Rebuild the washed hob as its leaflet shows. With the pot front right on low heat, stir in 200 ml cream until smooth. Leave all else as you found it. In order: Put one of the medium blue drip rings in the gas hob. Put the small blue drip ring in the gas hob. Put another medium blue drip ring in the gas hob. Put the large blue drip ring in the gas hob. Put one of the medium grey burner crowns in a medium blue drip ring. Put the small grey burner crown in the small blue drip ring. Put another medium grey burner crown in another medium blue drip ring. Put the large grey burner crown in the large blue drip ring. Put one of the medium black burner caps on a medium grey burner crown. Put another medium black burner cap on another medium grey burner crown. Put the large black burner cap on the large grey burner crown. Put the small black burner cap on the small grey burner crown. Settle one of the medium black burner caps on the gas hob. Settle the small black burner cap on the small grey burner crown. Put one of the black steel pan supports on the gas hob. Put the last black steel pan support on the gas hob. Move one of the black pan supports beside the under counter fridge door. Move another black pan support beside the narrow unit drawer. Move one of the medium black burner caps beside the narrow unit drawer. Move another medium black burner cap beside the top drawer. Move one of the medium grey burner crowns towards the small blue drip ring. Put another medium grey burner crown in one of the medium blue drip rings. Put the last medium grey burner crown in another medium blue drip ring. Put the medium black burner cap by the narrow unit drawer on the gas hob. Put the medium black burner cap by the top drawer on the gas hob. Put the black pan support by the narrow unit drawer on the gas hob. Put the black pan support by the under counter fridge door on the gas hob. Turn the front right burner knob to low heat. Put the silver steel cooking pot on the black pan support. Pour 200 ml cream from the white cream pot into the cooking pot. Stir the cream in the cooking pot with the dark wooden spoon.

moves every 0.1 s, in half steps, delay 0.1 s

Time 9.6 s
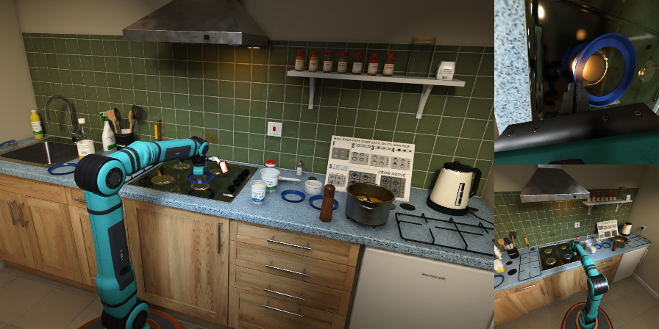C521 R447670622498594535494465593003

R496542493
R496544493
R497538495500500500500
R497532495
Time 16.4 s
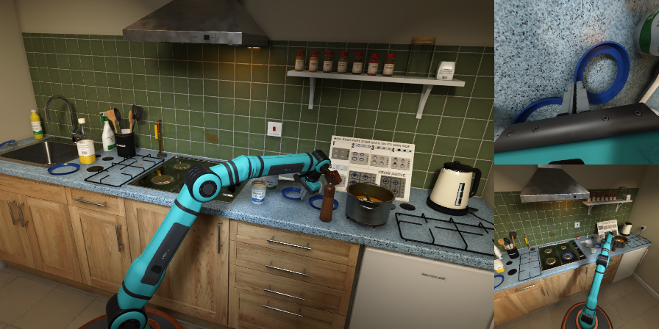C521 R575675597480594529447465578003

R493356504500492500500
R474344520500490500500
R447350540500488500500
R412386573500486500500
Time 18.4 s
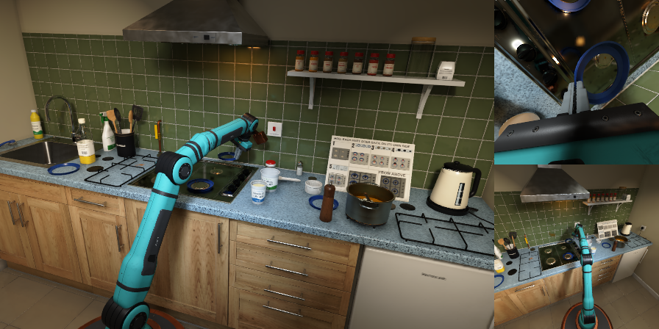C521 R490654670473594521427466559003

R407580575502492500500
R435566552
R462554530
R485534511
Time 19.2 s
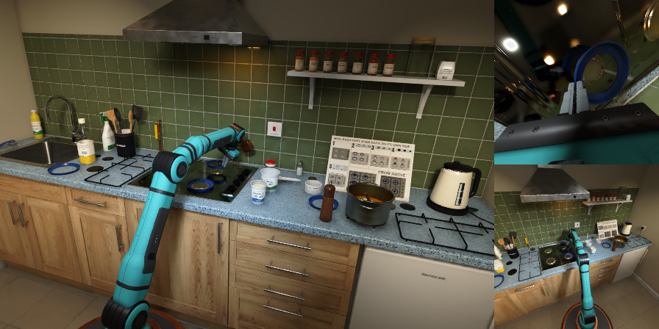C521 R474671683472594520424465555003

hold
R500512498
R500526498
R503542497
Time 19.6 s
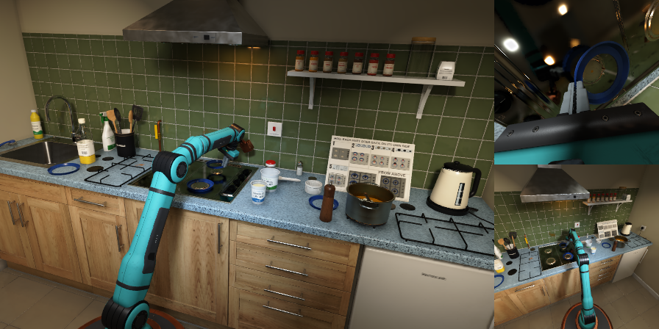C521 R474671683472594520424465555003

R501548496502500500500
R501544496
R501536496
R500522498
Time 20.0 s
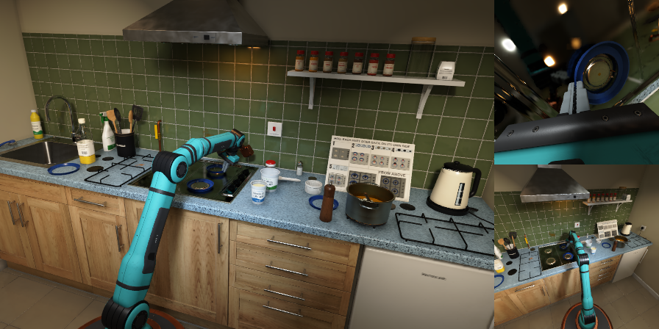C521 R474679683471594520424465555003

R500510498500498500510
hold
hold
hold
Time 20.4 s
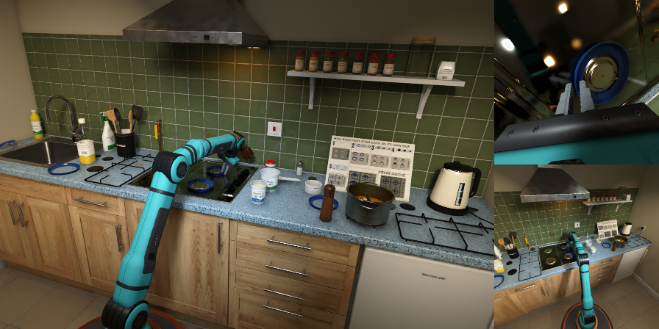C521 R474681683471594520424465555013

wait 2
R503486495
R511472490
R523452481499502498500
R539440469497502495500
R564430452494500490500
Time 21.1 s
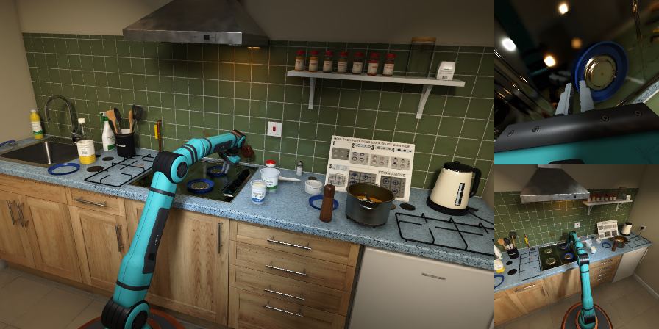C521 R476678682472594520424465555013

R588424436491500487500
R609420420488500483500
R621418411486500482503
R627416406486500480500
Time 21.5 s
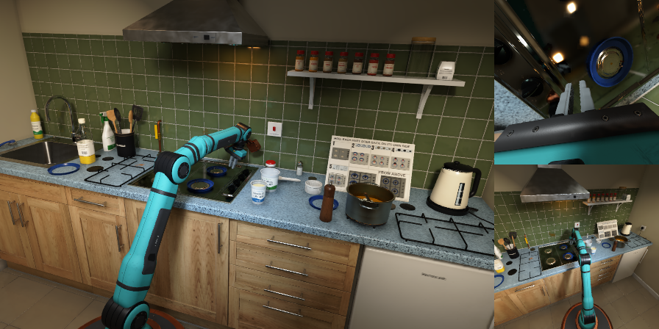C521 R488667674478596516422472556013

R629416405486500480500
R632420403485500480500
R634428402485500480500
R639442399483500477500
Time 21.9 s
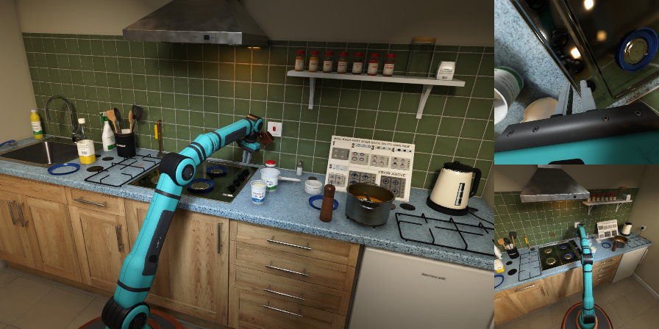C521 R509654659488599509420485558016

R642456396483500477500
R644472394483500477500
R647488393483500477500
R647506393483500477500
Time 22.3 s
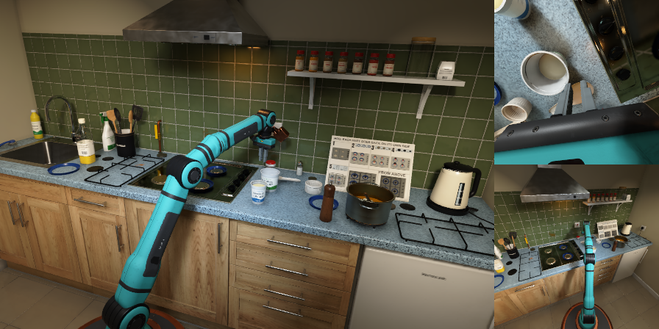C521 R531646643500600501419499559016

R644522394483498477500
R642538396483498477500
R641550397483500477500
R639554399485500478500
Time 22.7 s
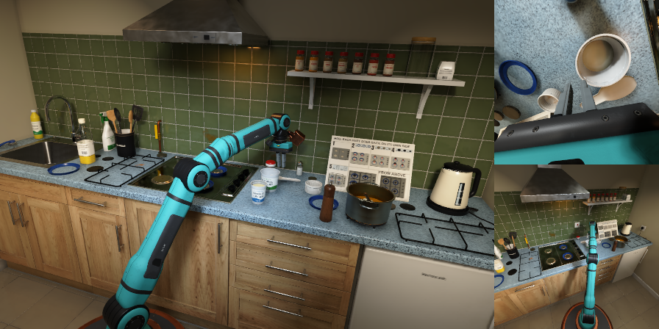C521 R555649626511599492420514558016

R634556402485500480500
R621552411486500480500
R604544423488500483500
R578534443491500487500
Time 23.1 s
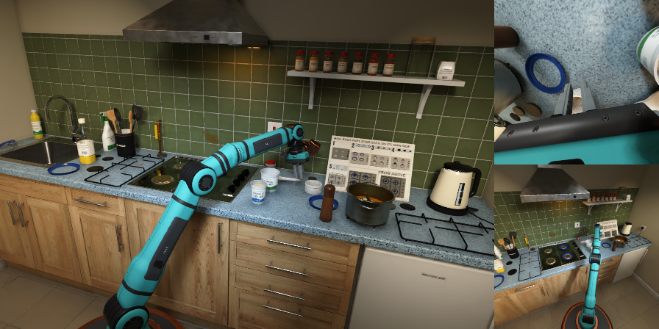C521 R577658610522596484422527557016

R553524460492498490500
R530514479
R513504489
hold
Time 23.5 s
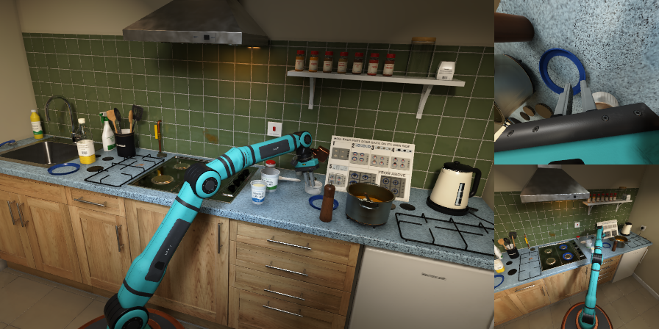C521 R588663602527594480424534555016

hold
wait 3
R496496501
R494496500
hold
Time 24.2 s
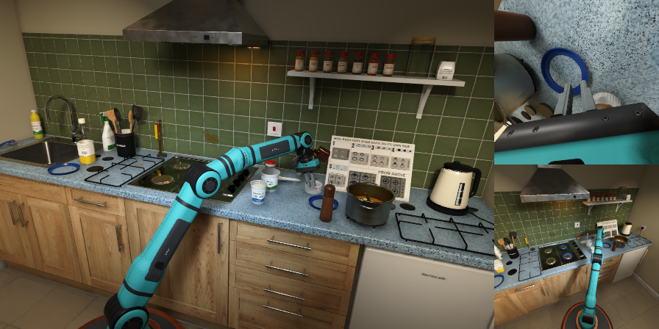C521 R588663602528594480424535555016

hold
hold
hold
R495508503
R495524505
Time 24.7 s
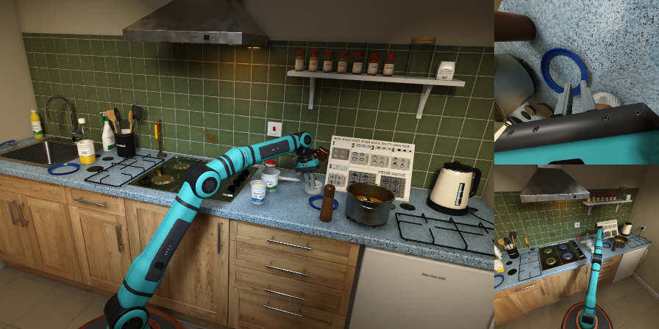C521 R588663602528594480424535555016

R492546508500502500500
R492564508
R492566506
R498562501
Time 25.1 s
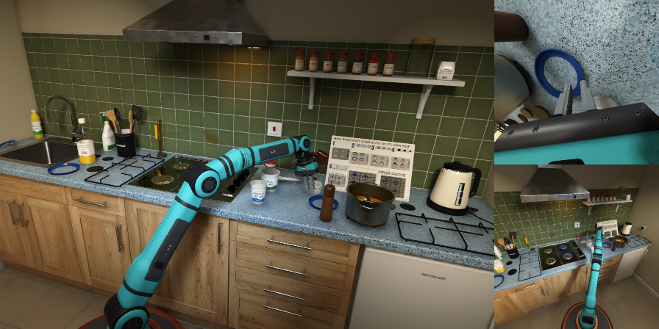C521 R587669603528594479424535555016

R503550497
R506540493
hold
R501510496
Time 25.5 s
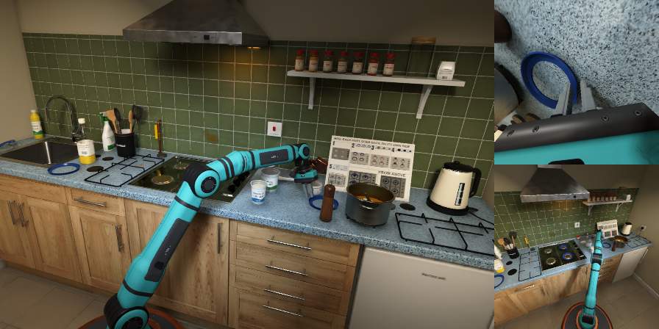C521 R588679603528594479424535555016

hold
hold
R498498500500500500484
hold
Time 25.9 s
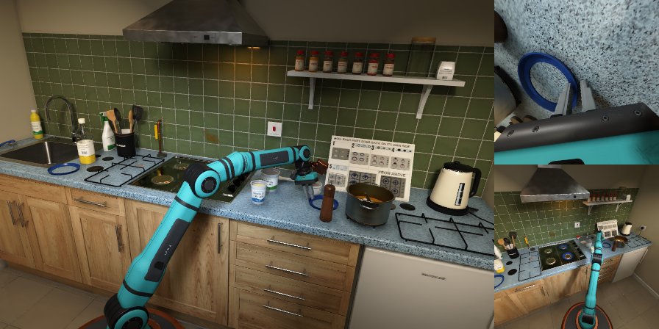C521 R588680603528594479424535555016

hold
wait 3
R496482501
R494466500
R478442505
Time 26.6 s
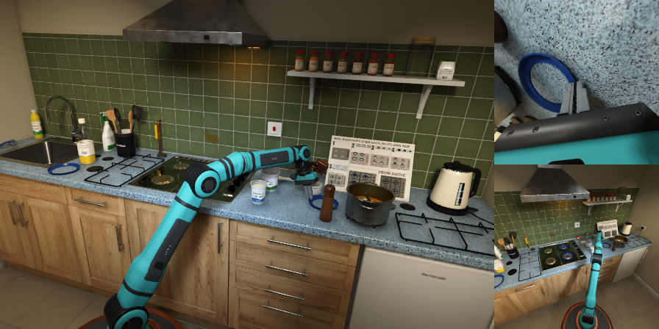C521 R588680603528594479424535555003

R459426508500498498500
R423414518500496498500
R392408526500494498500
R366402534500492500500
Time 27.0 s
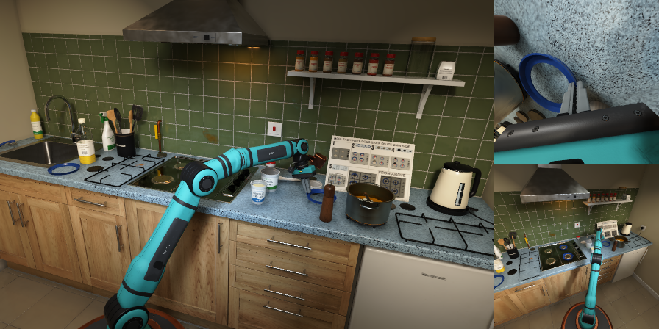C521 R583670604528594480424535555003

R352398539500492500500
R347402542500492500500
R345406543500494500500
R341416551500492500500
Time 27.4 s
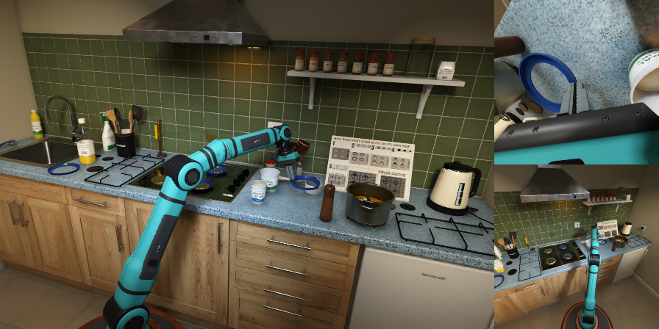C521 R561655610530594481422535551003

R337426558500492502500
R334444568500492502500
R334458576500492500500
R335476582500492500500
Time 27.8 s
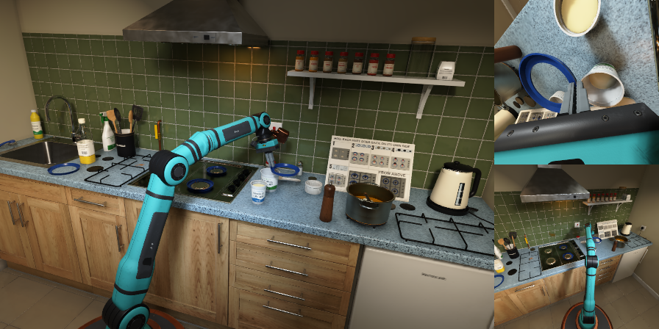C521 R536643619530594482419535548003

R337490589500492500500
R340506594500492502500
R345518599501492502500
R347526602502492500500
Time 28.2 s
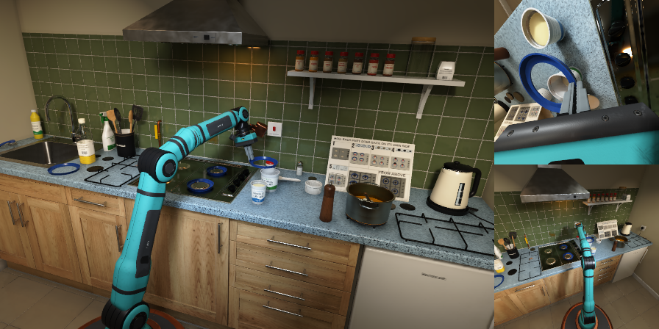C521 R510641633531593483418536544003

R348530602502494500500
R348532604500494500500
R348532604500492500500
R348534604500492502500
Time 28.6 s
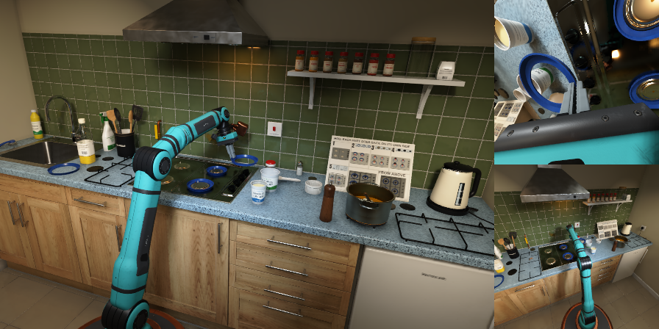C521 R486645649532594485416535541003

R348534602500492502500
R348532602501492502500
R348532602502492500500
R348532602502492500500
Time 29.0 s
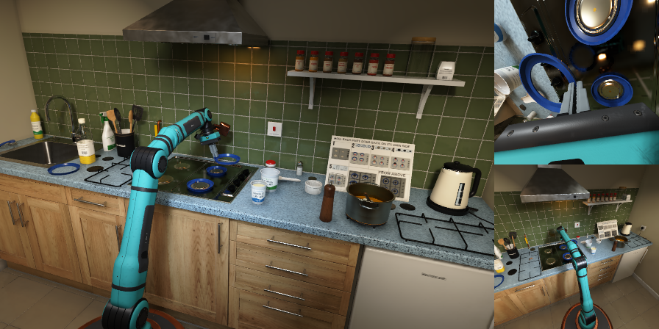C521 R461650666532594486414535537003

R348532602500494500500
R350532603500492500500
R350534604
R350532603500492500500
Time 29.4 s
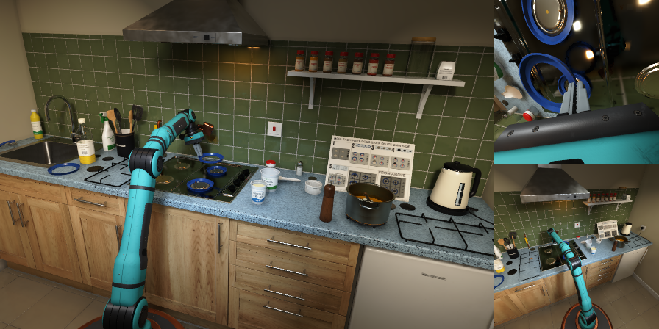C521 R437656683533594487413535533003

R348532602500492502500
R349532600500492502500
R353532599502492500500
R366530590502494500500
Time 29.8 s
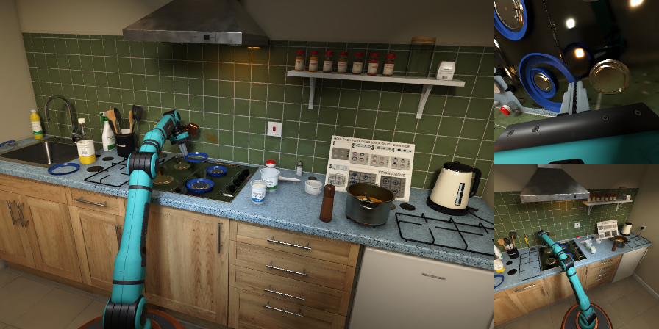C521 R413661700533594489411535529003

R384528576500494500500
R419532552
R451534529
R481526512
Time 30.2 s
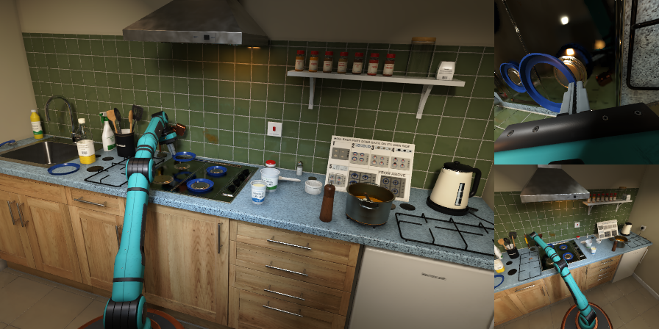C521 R393667713534594490410535526003

hold
hold
hold
hold
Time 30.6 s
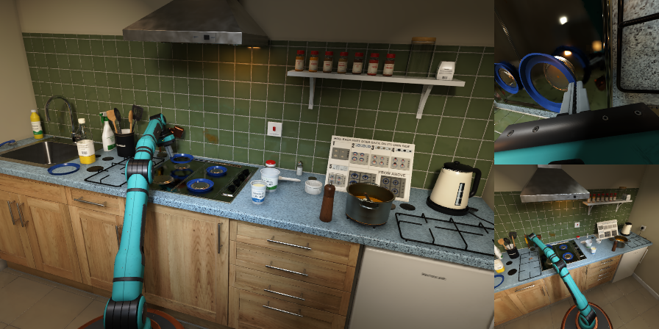C521 R390670715534594490410535526003

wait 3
R503496495
hold
R503494495
hold
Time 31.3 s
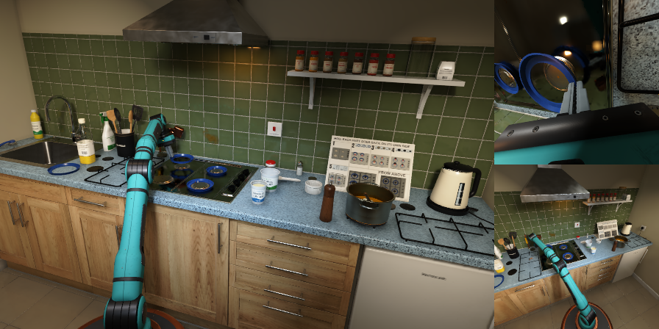C521 R391670715534594490410535526003

R501496496
hold
R501496496
R501498496
R501506496
R500516494
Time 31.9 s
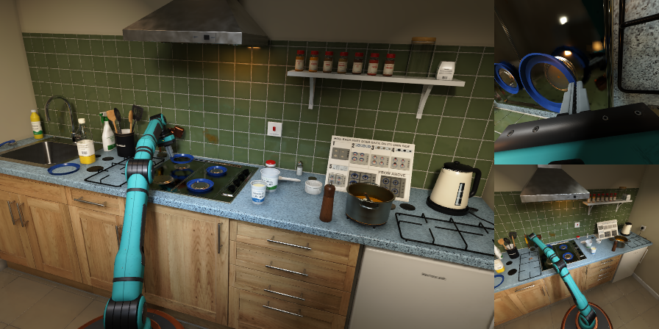C521 R391670715534594490410535526003

R500530494502498500500
R498540493
R498540493
R499536496
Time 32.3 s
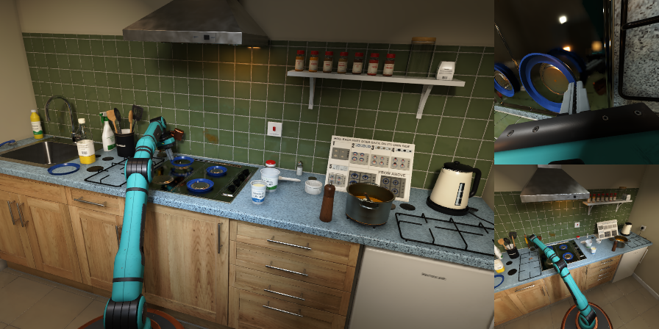C521 R391676714533594491410535526003

R499528498
R500520498
R500512498
R501504496500500500510
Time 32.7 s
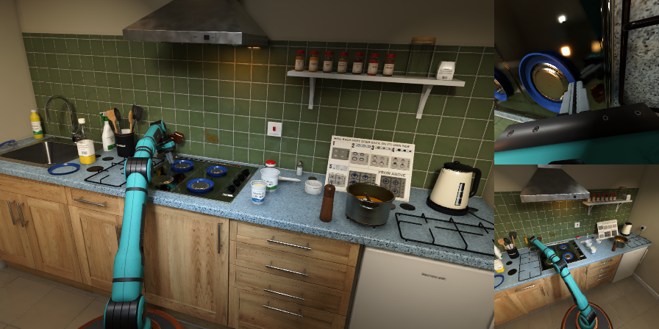C521 R390681714533594491410535525003

hold
hold
hold
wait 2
R494482499
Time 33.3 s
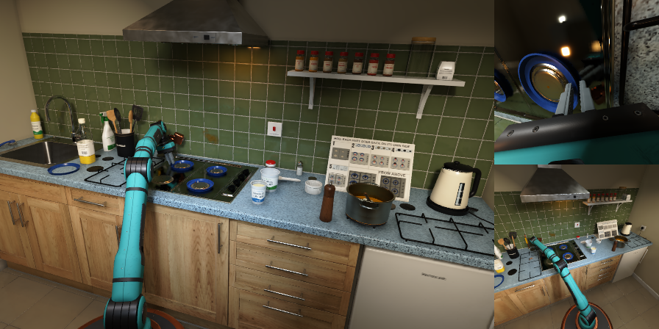C521 R391681714533594491410535525013

R486468499
R471448493502500500500
R453436482504500501500
R424426464509500504500
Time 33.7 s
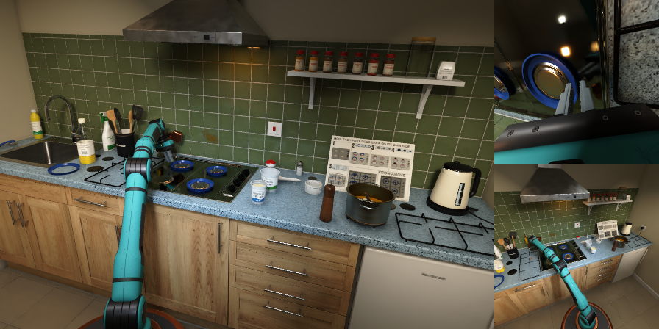C521 R388677714533594491410534526013

R400420446513500505500
R379414430515498506500
R369412424517498506500
R363410422516498508500
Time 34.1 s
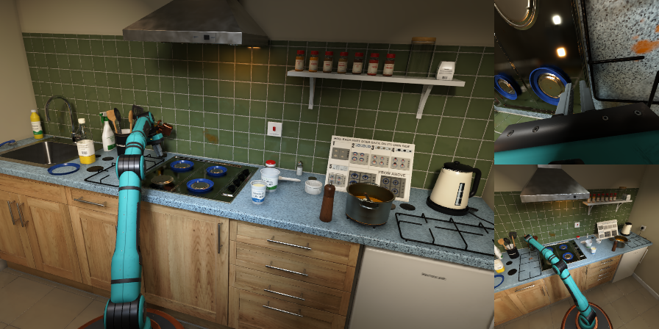C521 R372664706531595498409531527013

R363410420516498508500
R361410420516500508500
R361410420516500508500
R361410420516498508500
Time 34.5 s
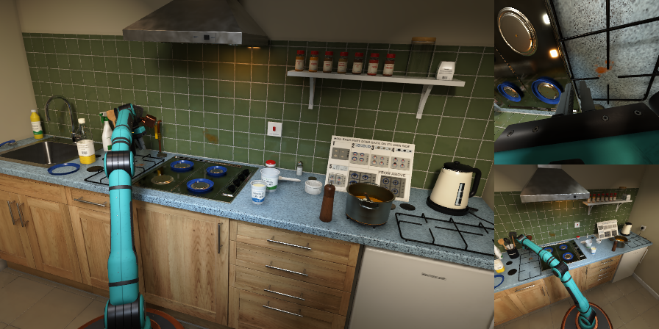C521 R350650694527596507408524529013

R361408420516498508500
R361410420518498509500
R359412419518498511500
R358418417518498511500
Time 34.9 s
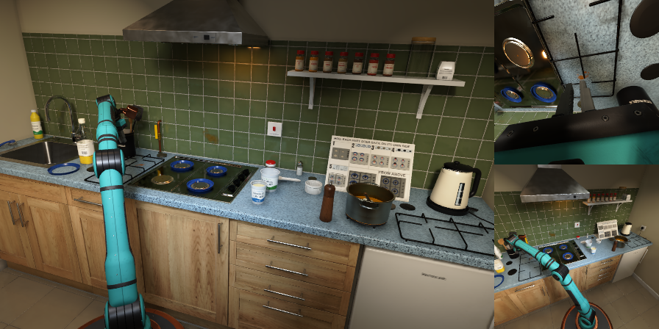C521 R327636681523596516406518531013

R355426414516498510500
R351440413516498508500
R347452412518498509500
R345468411518500509500
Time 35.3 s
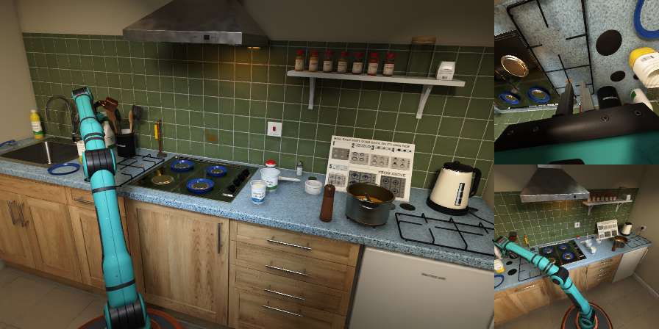C521 R304625668519595526405510531013

R347482412518500509500
R360494417515498508500
R378502428513498507500
R407506444511498507500
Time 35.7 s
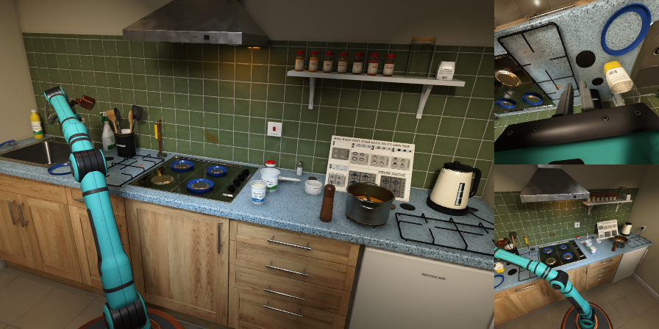C521 R279623655515592535405504531013

R434506461
R463504476
hold
hold
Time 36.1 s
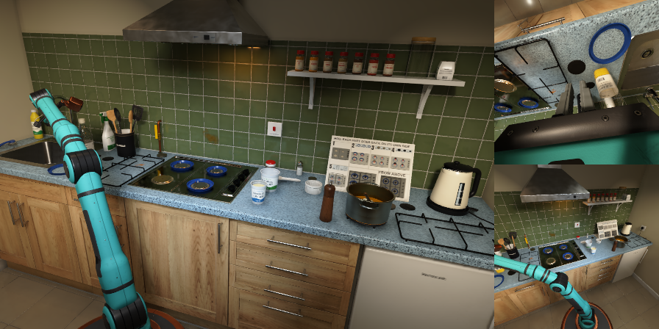C521 R269624649513591539405500531013

hold
hold
R497510503499502504503
R493528511497506512500
R483560527492510523500
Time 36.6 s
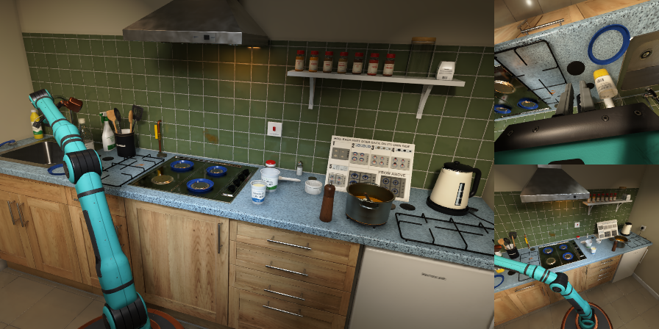C521 R268625649512592538405499531013

R476588539485516533500
R468620554481520545503
R462638562479524552500
R462636562479524552500
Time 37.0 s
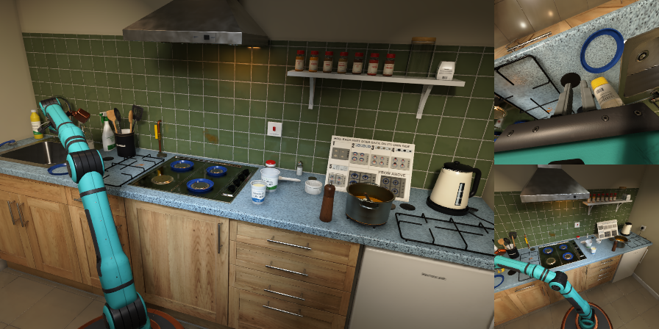C521 R264640656497595530410485540016

R465622557481522549500
R470594544484518539500
R480566530489512528500
R488534515
